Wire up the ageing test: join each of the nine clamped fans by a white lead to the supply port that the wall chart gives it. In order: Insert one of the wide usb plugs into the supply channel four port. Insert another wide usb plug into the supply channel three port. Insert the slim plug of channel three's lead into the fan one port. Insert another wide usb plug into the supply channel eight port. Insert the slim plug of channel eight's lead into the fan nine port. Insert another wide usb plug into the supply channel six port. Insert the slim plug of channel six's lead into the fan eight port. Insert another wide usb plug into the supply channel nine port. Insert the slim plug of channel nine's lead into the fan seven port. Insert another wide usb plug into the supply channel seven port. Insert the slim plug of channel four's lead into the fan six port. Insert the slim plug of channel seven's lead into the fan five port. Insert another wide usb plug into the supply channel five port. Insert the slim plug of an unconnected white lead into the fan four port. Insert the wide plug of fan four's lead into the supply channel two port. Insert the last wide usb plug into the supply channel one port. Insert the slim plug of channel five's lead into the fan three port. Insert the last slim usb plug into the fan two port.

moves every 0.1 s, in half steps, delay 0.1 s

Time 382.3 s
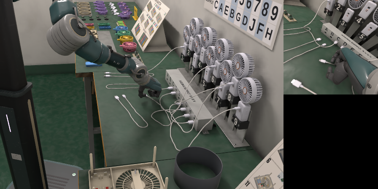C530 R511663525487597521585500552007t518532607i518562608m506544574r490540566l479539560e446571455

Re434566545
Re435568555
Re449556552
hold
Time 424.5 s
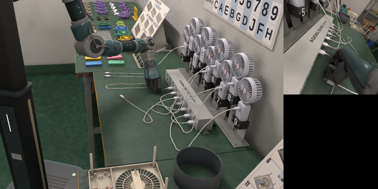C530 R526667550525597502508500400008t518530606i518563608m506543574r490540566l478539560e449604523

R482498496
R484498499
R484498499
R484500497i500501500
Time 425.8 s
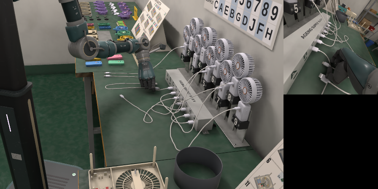C530 R520667549525597502508500400008t518530606i518563608m506543574r490540566l478539560e443606520

R502484500502500500500
R514484499510502501500
R526488500516506501500
R528492502516506499500
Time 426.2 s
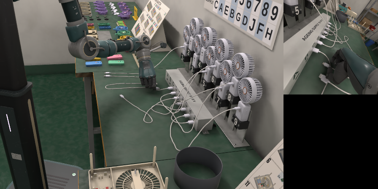C530 R521665550524597504508503400008t517530606i518563608m506543574r490540566l478539560e444606520

R522496502512504499500
R510498501508502501500
hold
hold
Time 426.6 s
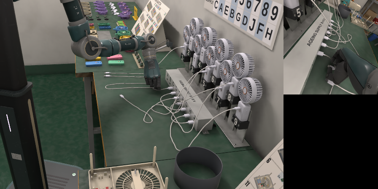C530 R526664550524596513504512401008t517530606i518563608m506543574r490540566l478539560e446605520

hold
hold
R498504500
R496508500500502498500
R496510500
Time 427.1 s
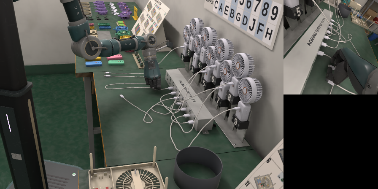C530 R526664551524596513504512401008t517530606i518563608m506543574r490540566l478539560e446605521

R496510498
R498508498
R498506498
R498506500
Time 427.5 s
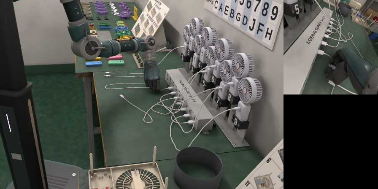C530 R526666551525596513503512401008t517530606i518563608m506543574r490540566l478539560e446605521

R498506500
R498506498i500501500
R496508498
R498498500
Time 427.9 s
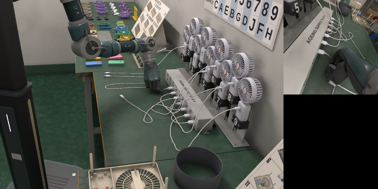C530 R526668551525596513503512401008t517530606i518563607m506543574r490540566l478539560e446605522

hold
hold
Ri499501501
hold
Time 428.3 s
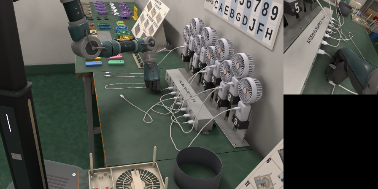C530 R526667551525596513503512401008t517530606i518564607m506543574r490540566l478539560e446605522

hold
R490500497
R484498497
R482500498
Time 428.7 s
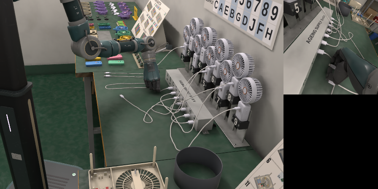C530 R525667551525596513504512401008t517530606i518564608m506543574r490540566l478539560e446605521

R482500498
R482500498500500500500
R482500498i499501501
R480500498
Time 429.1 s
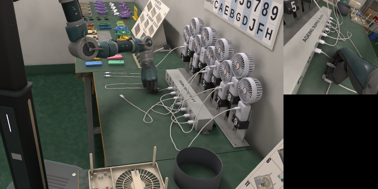C530 R523667550525596513504512401008t517530606i518564608m506543574r490540566l478539560e443606520

R480500498
R482502496
R484502497
hold
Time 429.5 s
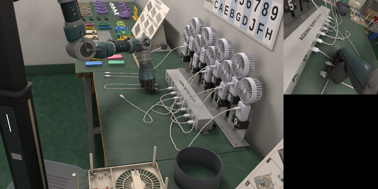C530 R520667550525596513504512401008t517530606i518563608m506543574r490540566l478539560e441606519

hold
hold
R496500498
R500500498
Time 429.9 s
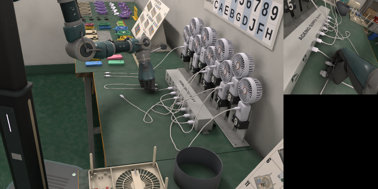C530 R520667550525596513504512401008t517530606i518563608m506543574r490540566l478539560e440606519

R500496500
R500492500
R496492498
R492494495
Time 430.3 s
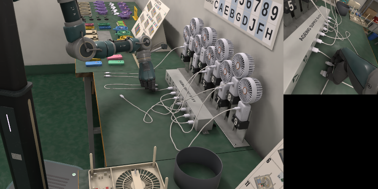C530 R520666550525596513504512401009t517530606i517564609m506543574r490540566l478539560e441606519

R492498495
Ri500499499
hold
hold
hold
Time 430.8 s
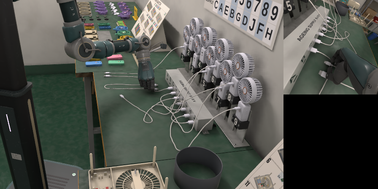C530 R519666550525596513504512401009t517530606i518564608m506543574r490540566l478539560e440606519

hold
hold
R500498500
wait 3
R500498498498498500500t500501500i500499500
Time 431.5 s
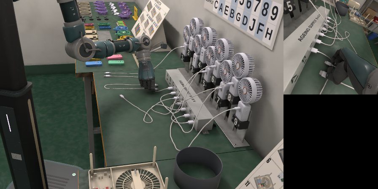C530 R520666550525596513504512401008t517530606i518564608m506543574r490540566l478539560e440606519

R504498496496496500500
R506498495494494499500
R508498495494492501500
R506498495496494502500
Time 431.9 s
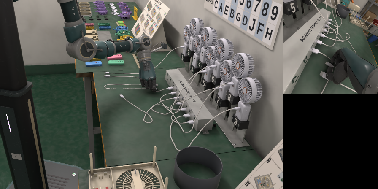C530 R521666549524596510507509401007t517531606i518563608m506543574r490540566l478539560e441606519

R502502496498498500500
R498506498
R498506500
R498504500
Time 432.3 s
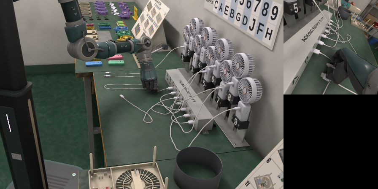C530 R522667548524597509509507401007t517531606i518563608m506543574r490540566l478539560e443606519

R498504500
R498506500
R498498500
R498498500
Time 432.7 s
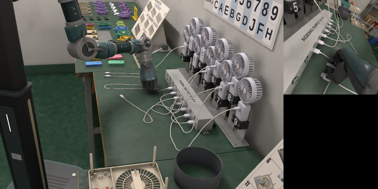C530 R522667548524597509509507401007t517531606i518563607m506543574r490540566l478539560e443606519

hold
hold
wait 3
Rt500502500i500497500
R498498500t500504500i500495500
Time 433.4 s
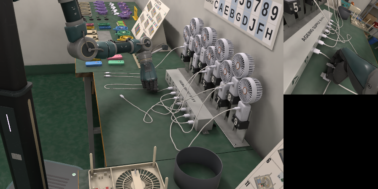C530 R522667548524597509509507401007t517531606i518563608m506543574r490540566l478539560e443606519

hold
Rt500503500i500495500
Rt500502500i500495500
Rt500498500i500499500
